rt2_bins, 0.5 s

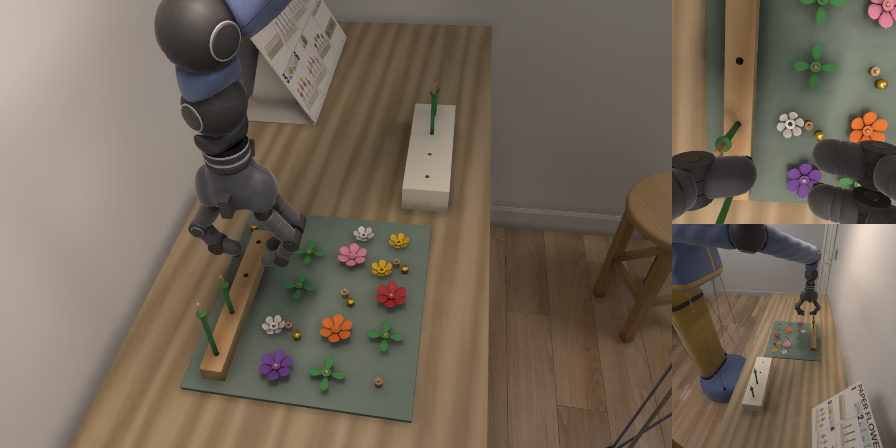R 798 102 176, -2 0 -100, -98 -22 2, 32, tips 0 -28 159, 15 26 160, -15 26 160. Base. Camera 427 575 817, 31 -63 -71, -92 -38 -6

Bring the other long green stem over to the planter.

0 152 205 126 127 128 126 202 128 128 128 128 128 128 128 128 128 128 128 128
